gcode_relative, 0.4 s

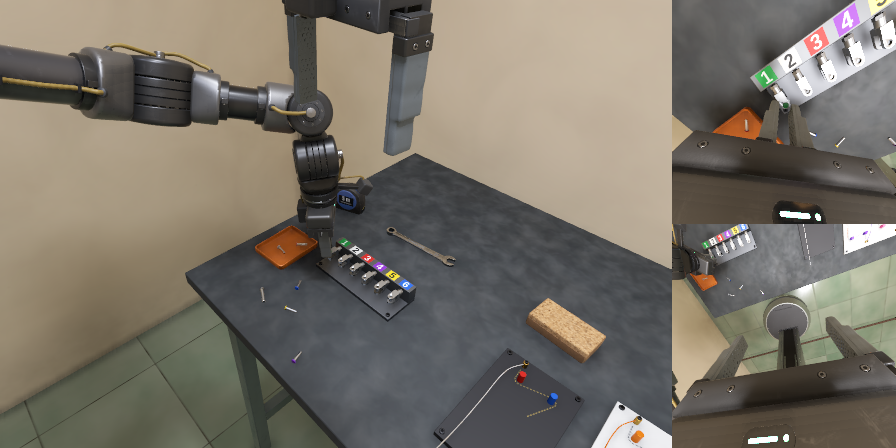R 451 -70 1278, 0 0 -100, 0 -100 0, 110. L 625 195 850, 8 -5 -100, -65 -76 -1, 15. Camera 238 -327 1420, 49 62 -62, 79 -61 1

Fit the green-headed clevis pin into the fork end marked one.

T1 G91 G1 X0.0 Y-0.1 Z0.0
T2 G91 G1 X-2.5 Y-1.9 Z3.7 A0.2 B-0.1 C-0.2 S21.9
